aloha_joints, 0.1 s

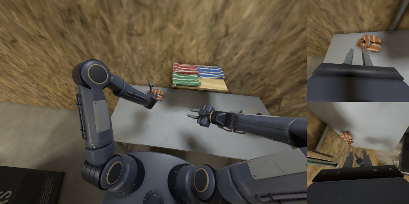R joints 13 11 -7 131 67 36 -160, 411 -172 250, 48 63 -61, -88 34 -34, 28. L joints -9 44 12 113 -123 52 -68, 576 123 206, 79 19 -58, 5 -97 -25, 27. Torso joints 584. Base. Head 8 52. Camera 47 10 791, 61 9 -79, 14 -99 0
[-0.154, 0.766, 0.211, 1.975, -2.146, 0.909, -1.191, 0.25, 0.222, 0.190, -0.128, 2.286, 1.177, 0.626, -2.788, 0.25, 0.584, 0.000, 0.000, 0.000, 0.141, 0.907]

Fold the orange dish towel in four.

[-0.121, 0.846, 0.159, 1.955, -2.305, 0.921, -1.221, 0.25, 0.270, 0.240, -0.125, 2.324, 1.299, 0.674, -2.901, 0.25, 0.584, 0.000, 0.000, 0.000, 0.138, 0.907]
